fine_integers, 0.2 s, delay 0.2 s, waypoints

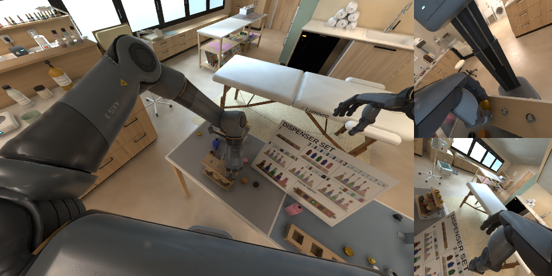R 523 -392 1248, 0 0 -100, 100 8 0, 68, tips 17 4 124, 27 89 125, 6 89 125, -16 89 121. L 384 -32 1027, -1 1 -100, 97 23 0, 25, tips 17 -25 124, 25 -66 124, 6 -66 125, -13 -42 56. Base. Camera 123 13 1582, 60 10 -79, 17 -99 0
52331,-39156,124784,21253,23130,70,6842,1703,401,12387,2738,8867,12497,560,8918,12483,-1636,8904,12144,38426,-3152,102666,-19418,-24573,-56,2452,1734,-2480,12365,2521,-6558,12433,560,-6605,12539,-1344,-4159,5650,0,0,0

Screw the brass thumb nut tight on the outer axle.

52361,-39211,124748,21377,23167,204,6836,1700,410,12388,2782,8931,12490,560,8945,12481,-1620,8923,12144,38427,-3205,102658,-18181,-25498,-55,4015,1734,-1880,12365,2627,-7422,12433,560,-7595,12445,-1344,-4058,6380,0,1,2
